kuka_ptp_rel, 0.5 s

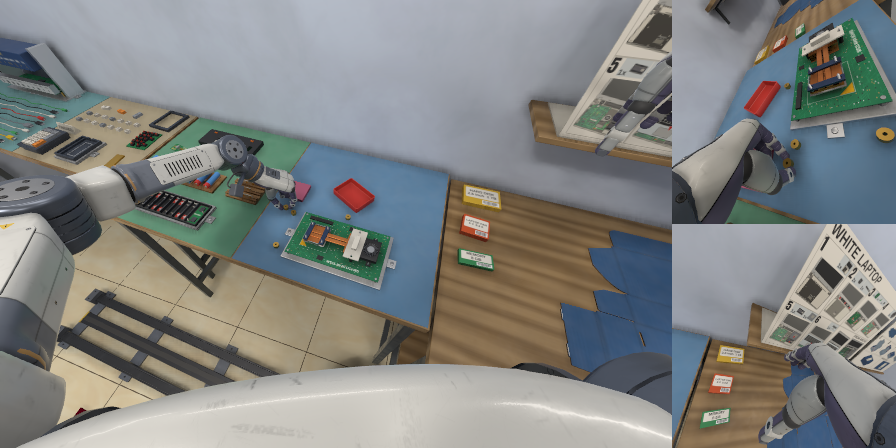R joints 135 83 -100 122 -107 113 -102, 410 -450 367, 0 0 -100, 62 -79 0, 96, tips 15 -12 123, 21 106 124, 4 106 125, -13 107 122, -28 104 102. L joints 78 30 -98 67 120 -51 -64, 612 102 15, 0 0 -100, -9 100 0, 4, tips 15 -34 124, 16 -60 125, 7 -45 63, -10 -43 56, -22 -42 51. Torso joints 696. Base. Head -5 54. Camera 123 -6 578, 59 -5 -81, -9 -100 0

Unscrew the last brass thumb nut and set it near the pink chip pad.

R: PTP_REL {A1 0.05, A2 0.01, A3 0.04, A4 0.07, A5 0.04, A6 0.07, A7 0.03}
L: PTP_REL {A1 0.03, A2 0.08, A3 -0.03, A4 0.13, A5 -0.01, A6 0.05, A7 0.04}
L: GRIP(9.4)
L: SET_thumb({thumb_x -0.1, thumb_y 5.4, thumb_z 0.6})
L: SET_index({index_x -0.2, index_y -4.8, index_z 0.7})
